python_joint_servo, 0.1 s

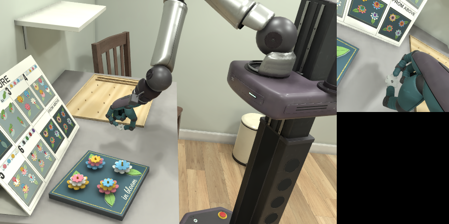R joints 45 68 41 117 47 -56 -46, 490 -113 892, 0 0 -100, 75 -66 0, 12, tips 18 27 107, 18 65 108, 6 44 69, -10 41 61, -22 40 55. Torso joints 830. Base. Camera 660 720 1429, -33 -82 -48, -94 31 11
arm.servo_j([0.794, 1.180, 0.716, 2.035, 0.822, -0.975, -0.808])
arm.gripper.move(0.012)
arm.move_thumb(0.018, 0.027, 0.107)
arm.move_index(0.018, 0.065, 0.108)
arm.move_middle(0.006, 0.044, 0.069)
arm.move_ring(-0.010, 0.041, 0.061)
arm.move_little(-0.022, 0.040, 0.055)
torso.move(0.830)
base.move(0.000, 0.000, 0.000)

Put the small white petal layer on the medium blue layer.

arm.servo_j([0.640, 1.202, 0.769, 2.028, 0.897, -1.061, -0.794])
arm.gripper.move(0.000)
arm.move_thumb(0.017, 0.029, 0.105)
arm.move_index(0.018, 0.060, 0.106)
arm.move_little(-0.021, 0.040, 0.055)
